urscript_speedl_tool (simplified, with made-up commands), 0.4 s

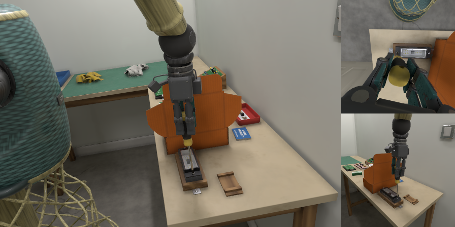R 2 338 644, 0 100 1, 14 -1 99, 31. Camera 549, -5 42 91, 99 12 0

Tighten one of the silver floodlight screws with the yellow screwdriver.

speedl(in_tool([-0.003, 0.003, 0.000, 0.00, 0.00, 1.18]), a=5)
rq_move(206)
